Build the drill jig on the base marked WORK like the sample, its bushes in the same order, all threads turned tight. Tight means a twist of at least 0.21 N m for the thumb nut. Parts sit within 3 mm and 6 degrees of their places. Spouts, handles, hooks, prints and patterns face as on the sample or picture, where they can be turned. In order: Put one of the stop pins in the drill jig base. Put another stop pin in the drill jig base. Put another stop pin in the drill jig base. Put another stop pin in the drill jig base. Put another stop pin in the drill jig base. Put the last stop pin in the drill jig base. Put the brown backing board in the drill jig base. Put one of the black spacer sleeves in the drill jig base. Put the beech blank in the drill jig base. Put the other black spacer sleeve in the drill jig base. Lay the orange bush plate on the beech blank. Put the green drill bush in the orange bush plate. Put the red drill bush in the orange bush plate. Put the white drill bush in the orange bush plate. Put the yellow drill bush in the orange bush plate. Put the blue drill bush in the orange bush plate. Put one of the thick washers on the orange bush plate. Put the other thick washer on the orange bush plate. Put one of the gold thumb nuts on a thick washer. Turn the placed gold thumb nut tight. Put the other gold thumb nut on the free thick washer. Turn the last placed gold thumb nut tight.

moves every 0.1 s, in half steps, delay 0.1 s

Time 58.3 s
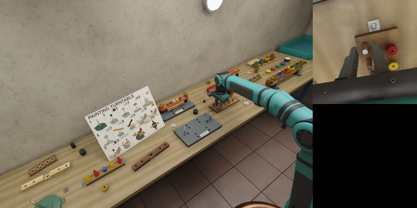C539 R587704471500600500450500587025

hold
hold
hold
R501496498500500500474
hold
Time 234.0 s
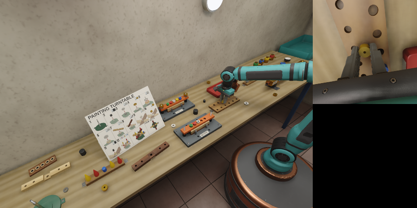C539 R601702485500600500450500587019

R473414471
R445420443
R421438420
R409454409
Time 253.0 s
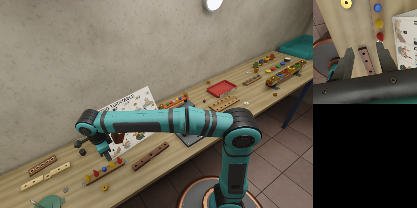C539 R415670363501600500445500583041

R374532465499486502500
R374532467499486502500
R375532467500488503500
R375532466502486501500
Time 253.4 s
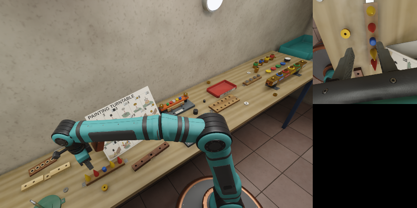C539 R392675357501600500438501578041

R376536466500488500500
R376542467499488502500
R383552469499488502500
R397566474
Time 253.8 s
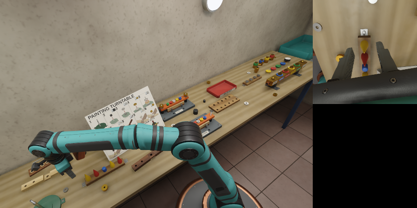C539 R367684350501600500431501573041

R414580477499494501500
R445584485
R472576492
R493554499
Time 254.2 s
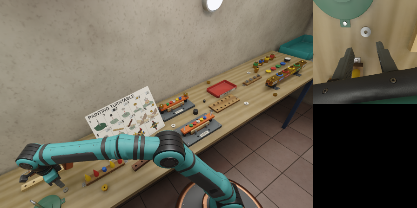C539 R355697347501600500429501571041

R500536500501500501500
R503518500
hold
hold
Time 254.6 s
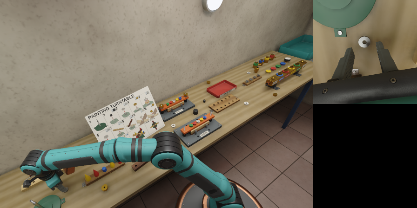C539 R355704347500600500429500571041

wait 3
R503496503
hold
R501496504
hold
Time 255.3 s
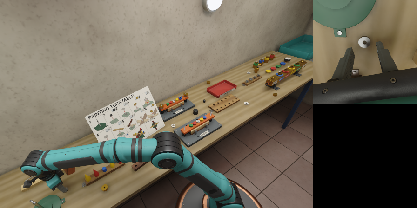C539 R355703347500600500429500571041

R501498501
hold
hold
R503506500
R501516499
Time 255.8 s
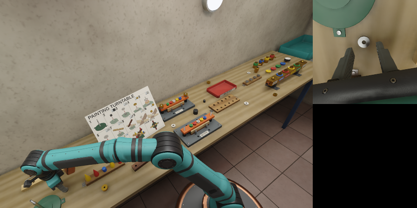C539 R355704348500600500429500571041

R501532499
R501540499
R503538500
R501526501
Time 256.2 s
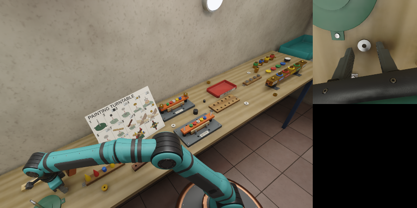C539 R355710347500600500429500571041

R501510501
hold
R503498500
hold
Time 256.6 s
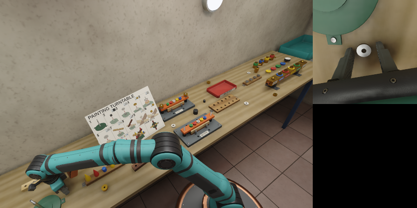C539 R355712347500600500429500571041

hold
R503498500500500500460
R501498501500500500460
R501498501499500501464
hold
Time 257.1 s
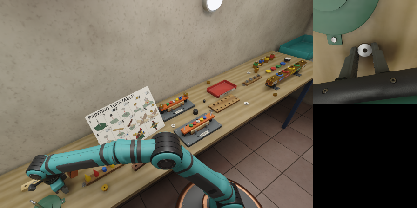C539 R355712347500600500429500571025

hold
hold
R503492500
R503482500
R503458500
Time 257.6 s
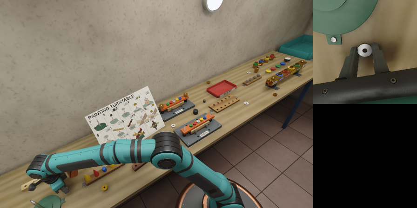C539 R355711347500600500429500571025

R503430500
R520408508
R551398522
R592408541
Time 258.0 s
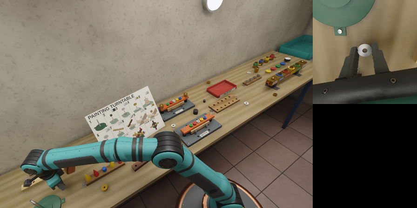C539 R358698349500600500429500571025

R626432558
R646458566
R654476572
R656482570501500499500
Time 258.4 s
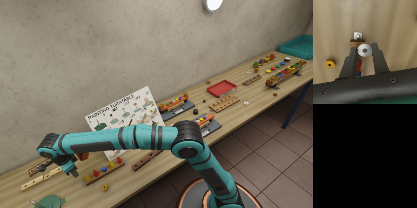C539 R381689359499600499429500571025

R654484572
R656484570
R654484569
R656484570
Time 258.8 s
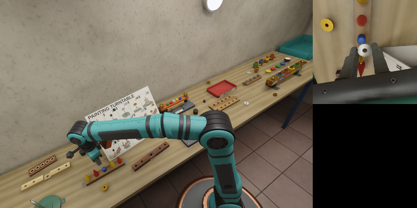C539 R408687372499600500429500571025

R654484569
R654486569
R654484569
R654484569
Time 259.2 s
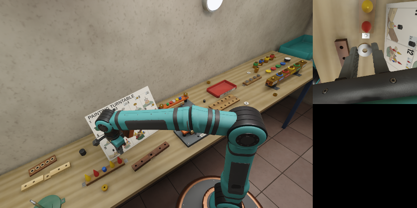C539 R435684384499600500429500571025

R654484569
R654484569
R653484570
R654484569
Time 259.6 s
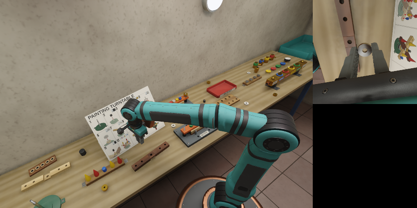C539 R466682399499600499429500571025

R654484569
R656484570
R654484572
R653484570
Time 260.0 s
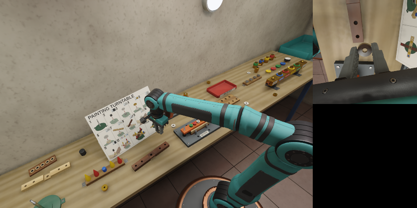C539 R490680409499600499429500571025

R650484568
R646484566
R644484565
R642484565
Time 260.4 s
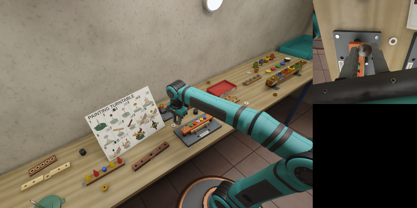C539 R516678421499600499429500571025

R639484565
R634484563
R634486563
R633490562
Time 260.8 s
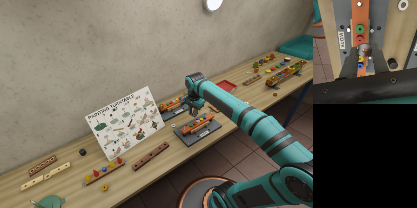C539 R540676432499600500429499571025

R632498561
R627508559
R606524549
R576542537
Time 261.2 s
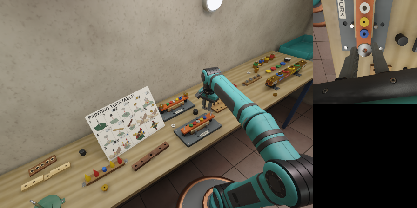C539 R562677442499600500429499571025

R541548521
R518540510
R506524503
hold
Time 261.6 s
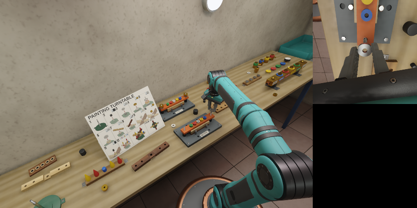C539 R568685445500600500429500571025

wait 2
R499498499
hold
R497498497
R496498496
hold
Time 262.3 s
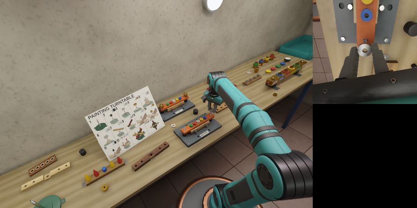C539 R567685445500600500429500571025

R497500497
hold
hold
hold
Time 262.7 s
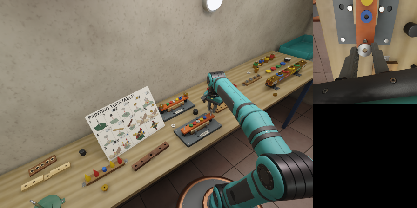C539 R567685445500600500429500571025

R500502500
R500508500
R500518500
R500524497
R500532497
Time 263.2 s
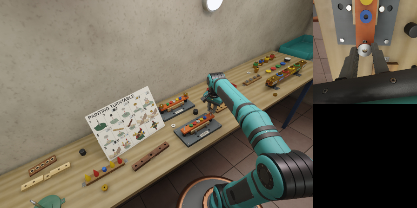C539 R567688445500600500429500571025

R500536497
R499532499
R499524499
hold
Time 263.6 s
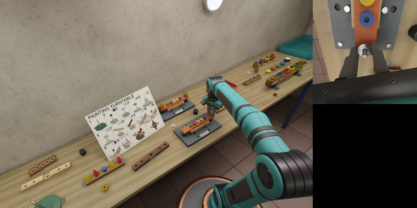C539 R567694445500600500429500571025

hold
R500498497
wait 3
R499498499500500500517
hold
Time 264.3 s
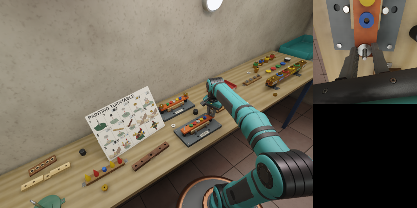C539 R567695445500600500429500571025

hold
hold
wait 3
R501486499
R499472496
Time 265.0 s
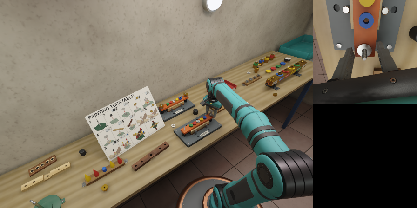C539 R567694445500600500429500571042

R483450486
R463436472
R433440451
R411456434
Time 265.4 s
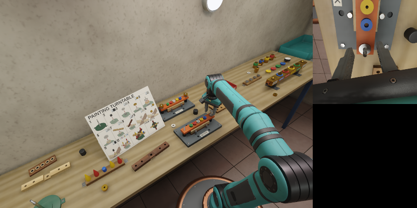C539 R562685441500600500429500571042

R394478423
R387492418
R385502417
R385504417
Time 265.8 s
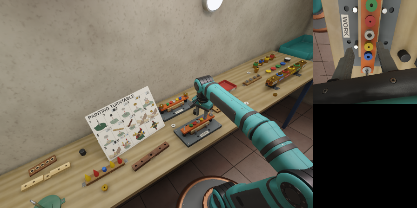C539 R543682428501600500429500571042

R387506418
R388506420
R389508421
R389506421
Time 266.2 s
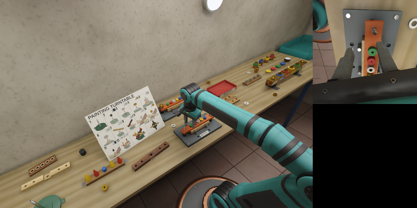C539 R523683414501600501429500571042

R388506420
R387506418
R385508417
R384508418
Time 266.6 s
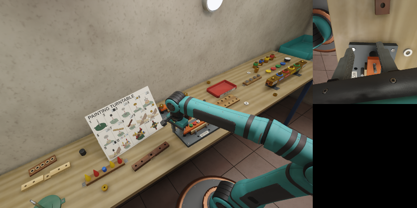C539 R501685398501600501429500571042

R382508417
R382508417
R384508416
R384506418
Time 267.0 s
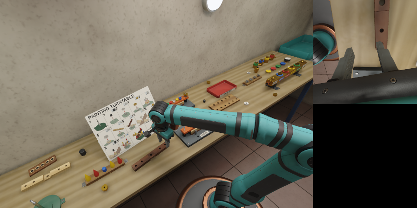C539 R484686385501600501429500571042

R385508417
R382506417
R384508416
R382508417
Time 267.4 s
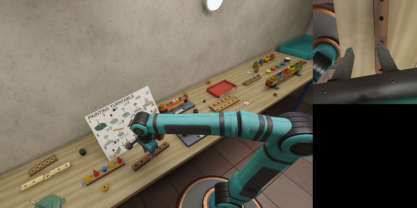C539 R463687371500600501429500571042

R385508417
R385508417
R385506417
R385508417
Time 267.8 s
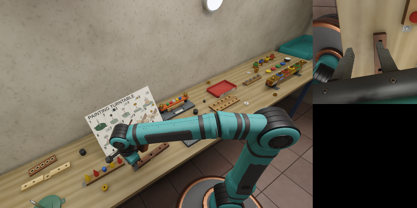C539 R443688357500600501429500571042

R385508417
R385508417
R385508417
R385508417
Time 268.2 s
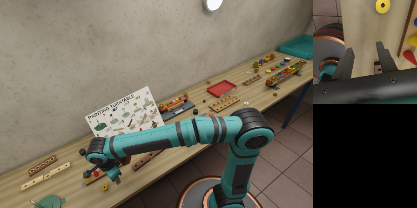C539 R423689342500600501429500571042

R387508418
R387510418
R391518422
R397530425
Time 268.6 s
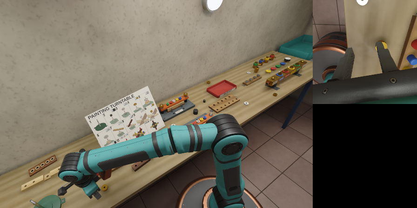C539 R403691328500600500429500571042

R419544442
R446554461
R476550482
R494538494
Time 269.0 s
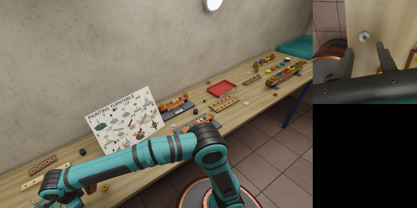C539 R391700320500600500429500571042

R501522499
hold
hold
hold
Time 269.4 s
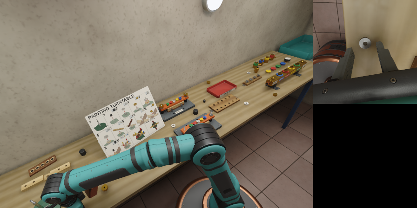C539 R391703319500600500429500571042

hold
hold
R506496503
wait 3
R501508501
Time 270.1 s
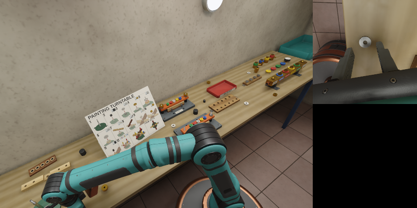C539 R391703320500600500429500571042

R504518501
R506534503
R506542503
R504538501
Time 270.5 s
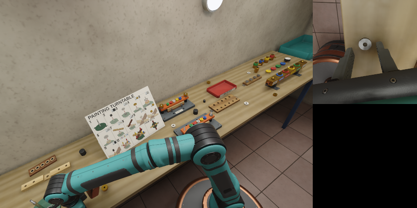C539 R392708320500600500429500571042

R501526501
R503512500
hold
hold
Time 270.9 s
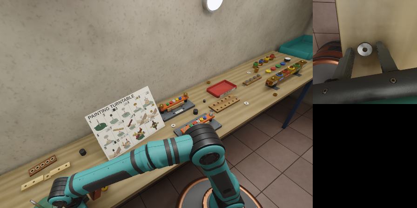C539 R392712320500600500429500571042

R503498500500500500460
R503498500500500500460
R501498501500500500462
hold
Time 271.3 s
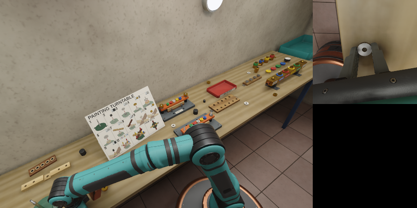C539 R392712320500600500429500571024

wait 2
R501496499
R501488499
R503474500
R503446500
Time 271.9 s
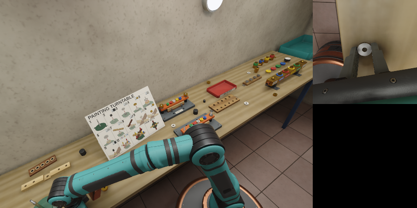C539 R392711320500600500429500571024

R506424503
R521406515
R543404531
R571420554
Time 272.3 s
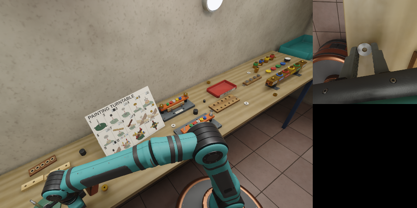C539 R395697322500600500429500571024

R591442568
R602464579
R606476580
R608480582
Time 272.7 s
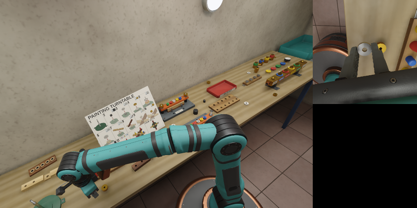C539 R411689335500600500429500571024

R609482580
R609482580
R609482580
R608484582
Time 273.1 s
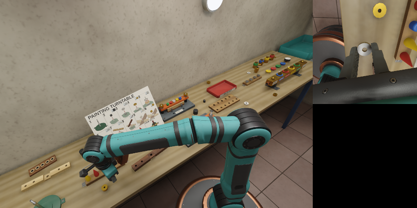C539 R430686349500600499429500571024

R608484579
R608484579
R608482579
R606482580
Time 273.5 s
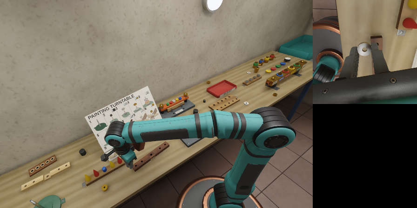C539 R449683364500600499429500571024

R606482580
R608484579
R608482579
R608482579
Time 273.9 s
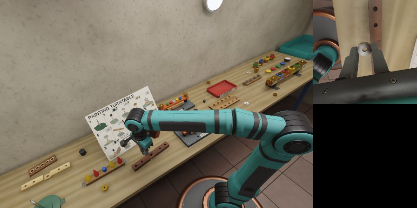C539 R468681378500600499429500571024

R606482580
R608484582
R606484580
R606482580
